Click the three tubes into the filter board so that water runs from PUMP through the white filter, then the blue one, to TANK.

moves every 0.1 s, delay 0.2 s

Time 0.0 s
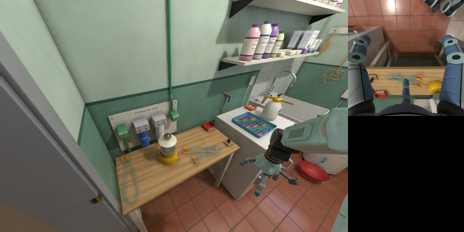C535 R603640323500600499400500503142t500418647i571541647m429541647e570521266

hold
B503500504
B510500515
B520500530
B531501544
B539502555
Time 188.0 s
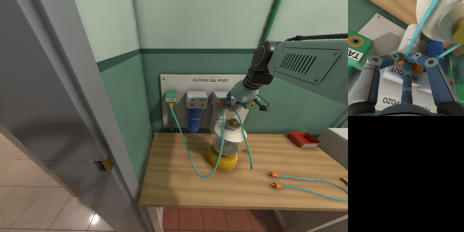C535 R569567366502588547400500503008t500486645i507507646m492509647e557517252

Ri497497498
R499503513
R500504504
R501504494i495498498
R500504493
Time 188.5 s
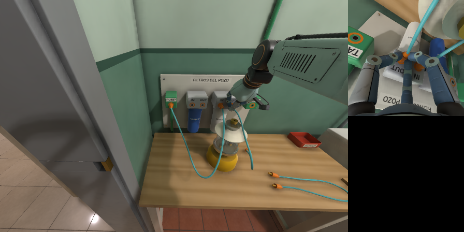C535 R569566367501588548400501502009t500484645i510507647m495508647e557517251

R500503493t500506497i499497499m504490496
Rt500506498i501498500m506489495
Rt500504499i503499501m509489494
R501502499
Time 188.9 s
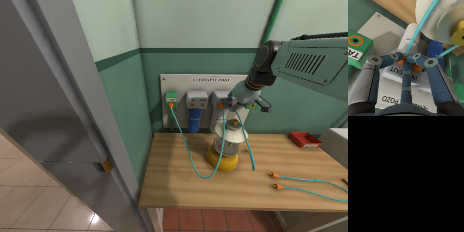C535 R569566364501587549400501501008t500486645i506506646m490507649e557516248

hold
Rt500493500i495495497m500498499
Rt500495499m498498499
Rt500494498i493494495m496497499
Rt500494499i492493495
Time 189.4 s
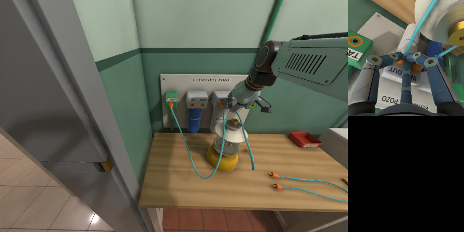C535 R569567364501587549400500501009t500482645i507505646m490507649e557516247

Rt500491501i492493494m499495498
Rt500489502i493493495m503494497
Ri496494496m506494496
hold
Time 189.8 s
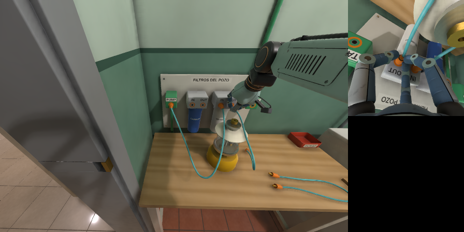C535 R569567363501588548400500501013t500474645i502502643m488506647e557516247

hold
hold
R506490491
R512480481499501501500
R526479473496506503500i502500501m502500500
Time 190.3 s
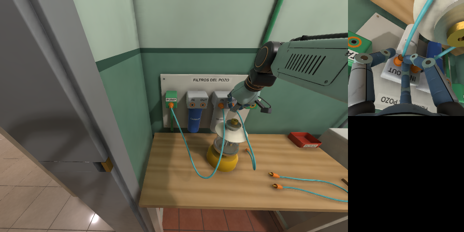C535 R569567363501588548400500501015t500468646i502501643m489505647e557516247

R538489473492511505500t500498501m502503501
R543504479489515508500
R543518486486519510500t500498501
R540530491484521511500t500498500
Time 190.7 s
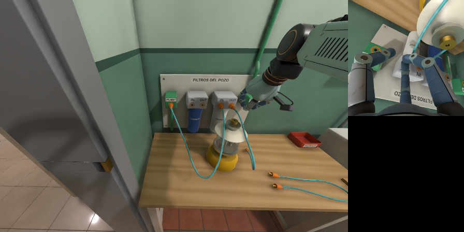C535 R579560354501590543401496510016t500467646i503500643m490505647e556515243

R536540495485520511500
R529548498487518509500
R522554501489514507500
R512557503493509505500
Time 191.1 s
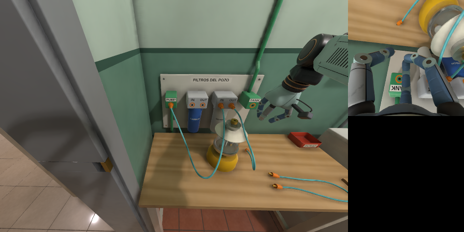C535 R596572348495597524409486540018t500465647i504501644m491506647e563519255

R504556504497504502500
R498550503499501500500
R494540503
R494531503
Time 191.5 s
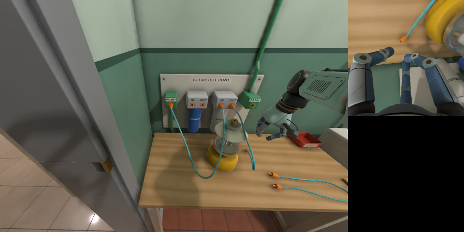C535 R602596349490599514417484554018t500464646i504501644m491506647e568524264

R494522503
R496511501
R499503500
hold
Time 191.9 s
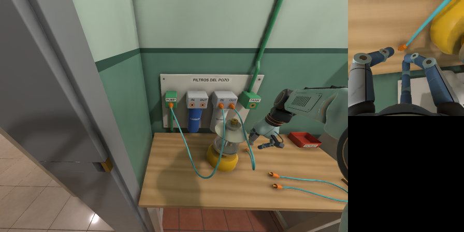C535 R599610350490599513417485554018t500464646i504501644m491506647e569526266

hold
R501506506501507499500
R502512512501515498500
R500515512501519497500
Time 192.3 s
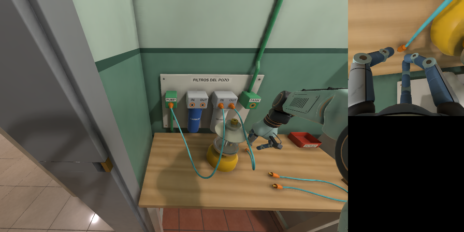C535 R599611351491599514418485555018t500464646i504501644m491506647e569526267

R498516509502518496500
R496518505502511497500
R495519502501505499500
R496516500500501500500
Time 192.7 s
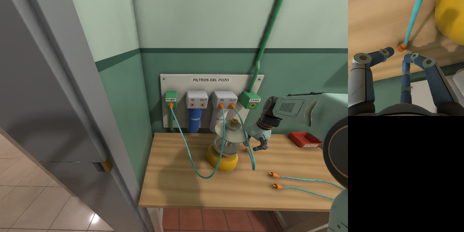C535 R599618355499599517434487574018t500464646i504502644m491506647e568527269

R498511499
R499506499
hold
hold
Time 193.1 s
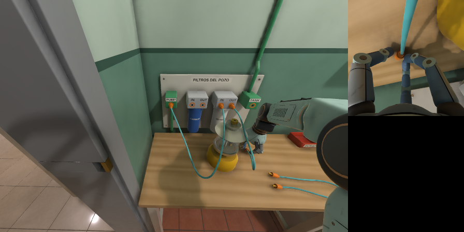C535 R598624355500599517435487575018t500464646i504502644m491506647e568528270

hold
Rt500504503
Rt500508501
Rt500514498
Rt500516495
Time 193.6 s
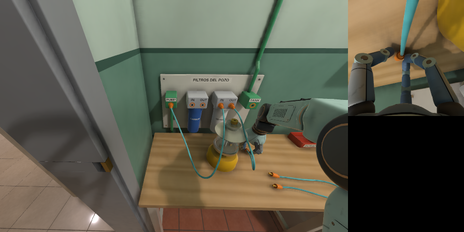C535 R598625355500599517435487575017t500466648i504502644m491506647e568528270

Rt500516495
Rt500515494i498498499
Rt500515493i497494497m501498499
Rt500516493i496489495m502496498
